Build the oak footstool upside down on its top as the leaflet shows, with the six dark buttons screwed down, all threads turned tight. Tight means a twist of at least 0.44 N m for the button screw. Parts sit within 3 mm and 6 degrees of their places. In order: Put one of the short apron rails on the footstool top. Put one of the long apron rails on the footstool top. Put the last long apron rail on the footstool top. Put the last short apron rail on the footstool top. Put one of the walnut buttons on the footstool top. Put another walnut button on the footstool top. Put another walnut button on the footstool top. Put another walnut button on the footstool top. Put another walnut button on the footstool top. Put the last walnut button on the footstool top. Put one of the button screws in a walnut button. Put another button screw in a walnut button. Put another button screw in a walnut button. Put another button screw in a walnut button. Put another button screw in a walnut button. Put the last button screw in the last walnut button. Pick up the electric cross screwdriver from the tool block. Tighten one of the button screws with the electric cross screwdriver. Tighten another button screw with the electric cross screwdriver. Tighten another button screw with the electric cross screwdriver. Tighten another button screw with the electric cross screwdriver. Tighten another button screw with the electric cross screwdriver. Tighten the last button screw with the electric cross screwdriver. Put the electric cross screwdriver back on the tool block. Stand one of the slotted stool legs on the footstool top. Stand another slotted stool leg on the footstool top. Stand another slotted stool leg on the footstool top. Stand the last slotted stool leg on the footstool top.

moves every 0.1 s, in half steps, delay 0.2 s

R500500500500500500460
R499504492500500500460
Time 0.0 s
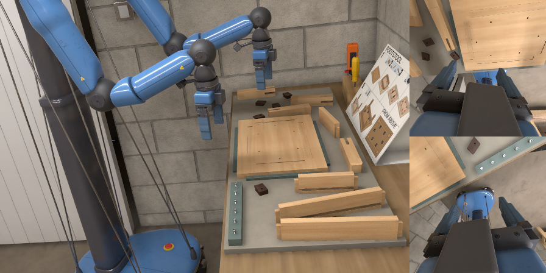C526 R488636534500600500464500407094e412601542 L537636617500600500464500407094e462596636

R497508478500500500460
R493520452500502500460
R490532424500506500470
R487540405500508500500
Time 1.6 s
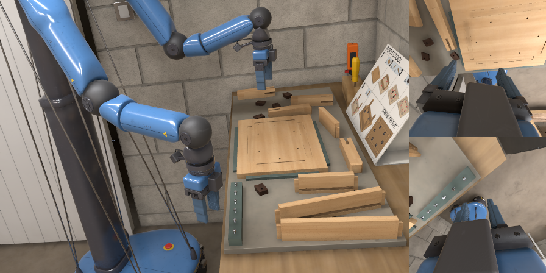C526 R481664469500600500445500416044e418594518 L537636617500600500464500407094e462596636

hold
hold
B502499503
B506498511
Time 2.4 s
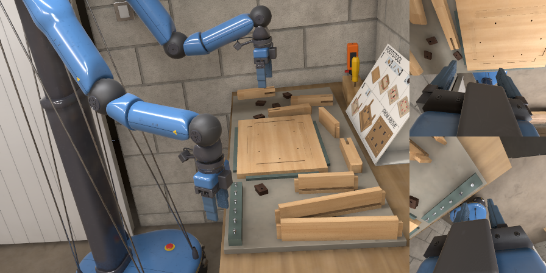C526 R492663473501600500450500413044e427594518 L539636624500600500469500405094e464596638

B529493551
B531492555
B532492557
B531492556
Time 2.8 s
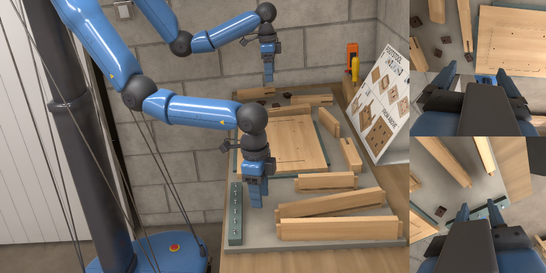C526 R522664483500600500464500407044e451594518 L546636640500600500485500401094e468596643

B529493553
B526493548
B523494541
B519495534
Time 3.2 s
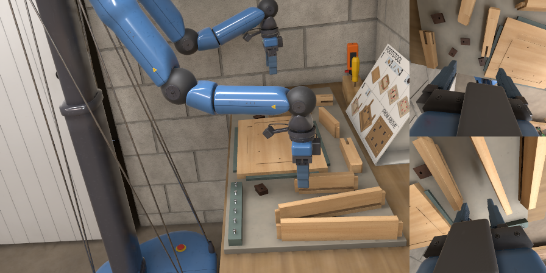C526 R552664500500600500480500402044e475594523 L549637659500600500501500400094e472596648

B513496525
B507498515
hold
hold
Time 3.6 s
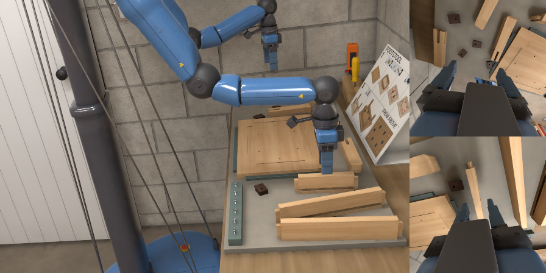C526 R565664510500600500488500401044e487594526 L550637668500600500509500400094e473596651

hold
hold
hold
hold
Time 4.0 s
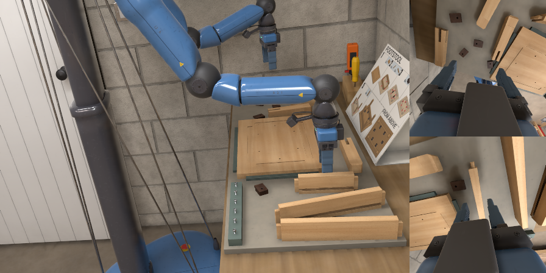C526 R564663510500600500488500401044e486594526 L549636668500600500509500400094e473596652

R501510498500500500488
R498522496
R495534496500502500500
R497540498
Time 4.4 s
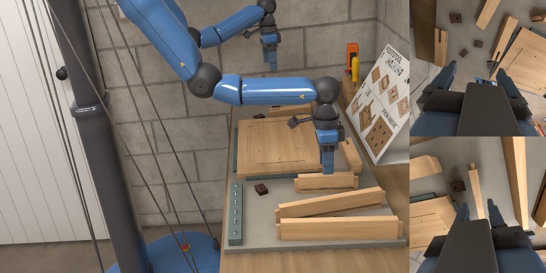C526 R564666510500600500488500401044e487594526 L549636668500600500509500400094e473596651

R501536498
R501526498
R500514500
hold
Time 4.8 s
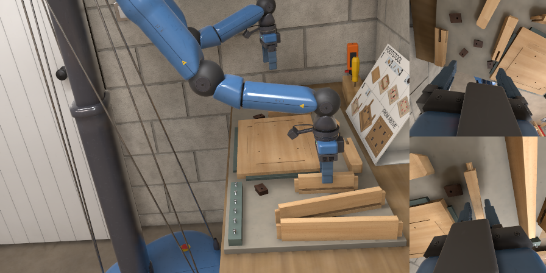C526 R564674510500600500488500401032e489592526 L549636668500600500509500400094e473596651

hold
hold
hold
hold
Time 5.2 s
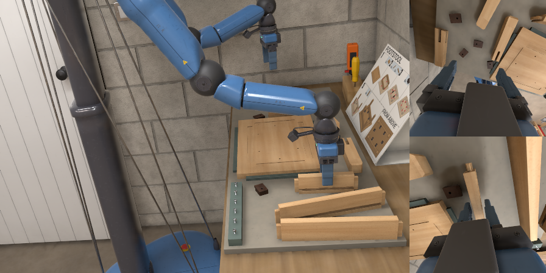C526 R564675510500600500488500401032e489592526 L549636668500600500509500400094e473596651

R500500500500500500468
hold
hold
hold
hold
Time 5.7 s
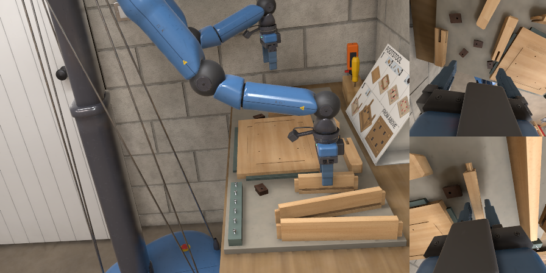C526 R564675510500600500488500401032e489592526 L549636668500600500509500400094e473596651

hold
hold
hold
hold
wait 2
